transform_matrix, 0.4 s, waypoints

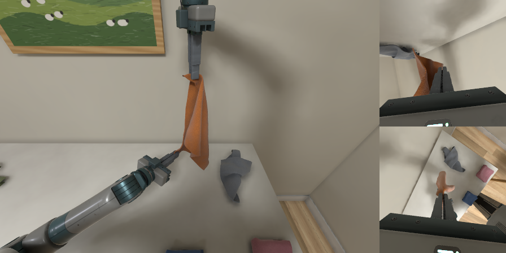R 606 -12 1354, 0 0 -100, -93 -37 0, 5. L 599 67 989, 81 -51 -29, 55 83 7, 3. Base. Head 0 38. Camera 142 2 1513, 79 0 -62, 0 -100 0
right matrix: 0.368 -0.930 0.002 0.606 -0.930 -0.368 -0.003 -0.012 0.003 0.000 -1.000 1.354; gripper: 0.005
left matrix: -0.208 0.552 0.808 0.599 0.219 0.831 -0.511 0.067 -0.953 0.071 -0.294 0.989; gripper: 0.003
base: 0.000 0.000 0.000
head: 0.000 0.664

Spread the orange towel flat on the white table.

right matrix: 0.650 -0.760 -0.005 0.594 -0.760 -0.650 -0.004 -0.013 0.000 0.006 -1.000 1.355; gripper: 0.000
left matrix: -0.253 0.638 0.727 0.587 0.367 0.758 -0.538 0.119 -0.895 0.131 -0.426 1.015; gripper: 0.000
